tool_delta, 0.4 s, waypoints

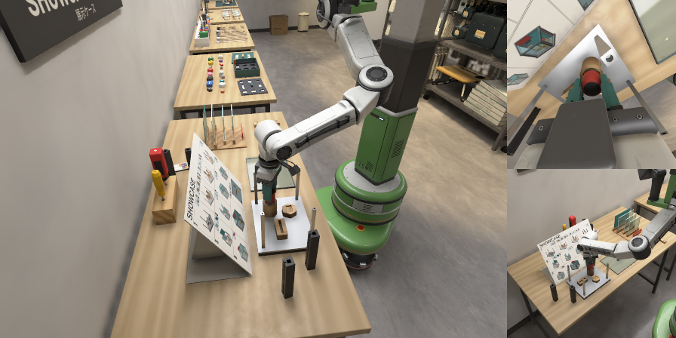R 29 654 733, 0 100 0, 41 0 91, 35. Base. Camera 768, -2 60 80, 100 4 0

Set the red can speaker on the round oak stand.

R500500510500499501465 B500500500
